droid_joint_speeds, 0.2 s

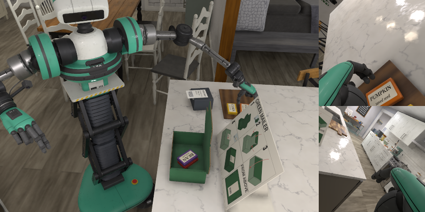R joints -8 74 29 120 82 -59 5, 461 -338 331, 32 12 -94, 88 32 34, 96, tips 15 -12 123, 23 106 124, 6 106 125, -10 40 67, -21 39 60. L joints 27 83 -45 67 64 -40 46, 420 703 61, 0 0 -100, -67 -75 0, 61, tips 15 -10 124, 24 -86 126, 6 -85 125, -10 -40 66, -21 -39 59. Torso joints 404. Base. Camera 1184 -307 961, -68 40 -62, 51 86 0

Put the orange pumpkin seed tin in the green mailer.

[0.00, -0.01, 0.00, 0.00, 0.00, 0.00, 0.00, 0.00, 0.000, 0.000, 0.000, 0.000, 0.000, 0.000, 0.000, 0.000, 0.000, 0.000, 0.000, 0.000, 0.000, 0.000, 0.000, 0.08, -0.13, -0.17, -0.15, -0.05, 0.12, 0.02, 0.36, 0.000, 0.005, 0.000, 0.000, 0.007, 0.000, 0.000, -0.005, 0.000, 0.000, 0.002, 0.005, 0.000, 0.000, 0.000, 0.001, 0.000, 0.000, 0.00]
